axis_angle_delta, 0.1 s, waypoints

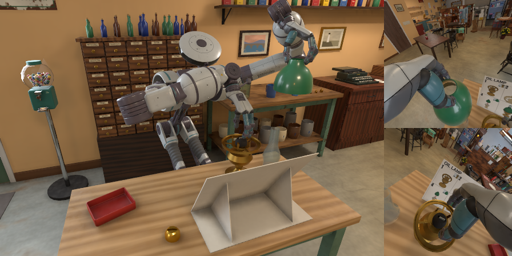R 634 -84 246, -1 0 -100, 96 -27 -1, 84, tips 21 6 153, 30 110 155, 6 110 154. L 676 168 533, 20 -32 -93, -86 -51 0, 55, tips 22 -20 153, 30 -94 155, 5 -95 154. Camera 1325 -767 676, -78 48 -41, 52 85 -1

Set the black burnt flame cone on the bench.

right position: 0.0 0.0 -3.0; rotation: 0.95 -0.23 0.20 0.7; gripper: 7.1; thumb: 0.0 0.8 0.0; index: 0.0 -0.5 0.0; middle: 0.0 -0.7 0.0
left position: 0.0 0.1 0.2; rotation: 0.56 -0.03 -0.83 0.6; gripper: 4.0; thumb: 0.3 -2.5 -0.4; index: -0.1 1.7 -0.3; middle: 0.0 0.9 -0.3
